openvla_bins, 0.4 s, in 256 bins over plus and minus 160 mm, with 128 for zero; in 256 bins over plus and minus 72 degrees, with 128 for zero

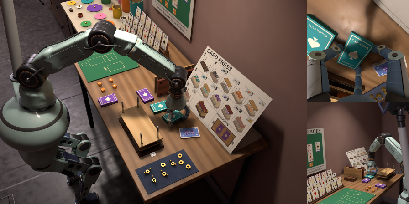R 101 75 1427, -1 70 71, 52 61 -60, 73, tips 0 -47 147, 37 23 146, -37 23 146. Base. Camera 1079, 0 -71 -71

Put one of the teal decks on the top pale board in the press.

120 120 116 128 128 128 102 128 129 128 126 126 127 130 126 127 128 128 128
